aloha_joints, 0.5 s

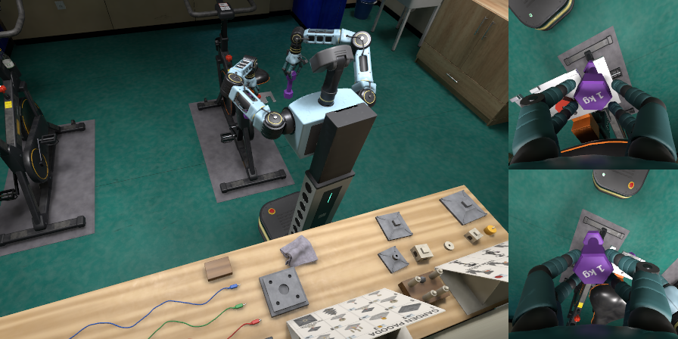R joints 128 24 -118 87 -56 83 125, 496 -100 237, 1 0 -100, -29 96 0, 30, tips 19 -23 130, 19 23 131, -19 23 130, -19 -22 130. L joints 102 23 -111 71 -74 77 102, 571 124 96, 2 -1 -100, 54 84 0, 48, tips 19 32 130, 19 -32 131, -19 -31 131, -19 31 131. Torso joints 640. Base. Camera -734 727 1206, 55 -29 -78, -41 -91 4
[1.781, 0.400, -1.944, 1.247, -1.299, 1.336, 1.789, 0.43, 0.019, 0.032, 0.130, 0.019, -0.032, 0.131, -0.019, -0.031, 0.131, -0.019, 0.031, 0.131, 2.237, 0.419, -2.059, 1.517, -0.969, 1.447, 2.182, 0.27, 0.019, -0.023, 0.130, 0.019, 0.023, 0.131, -0.019, 0.023, 0.130, -0.019, -0.022, 0.130, 0.640, 0.000, 0.000, 0.000]

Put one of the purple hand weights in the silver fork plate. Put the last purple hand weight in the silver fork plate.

[1.965, 0.667, -1.909, 1.516, -1.268, 1.476, 1.793, 0.45, 0.019, 0.034, 0.131, 0.019, -0.033, 0.131, -0.019, -0.034, 0.131, -0.019, 0.034, 0.131, 2.101, 0.236, -2.098, 1.646, -1.074, 1.177, 2.451, 0.14, 0.018, -0.003, 0.123, 0.022, -0.011, 0.113, -0.016, -0.010, 0.113, -0.016, 0.010, 0.113, 0.641, 0.000, 0.000, 0.000]
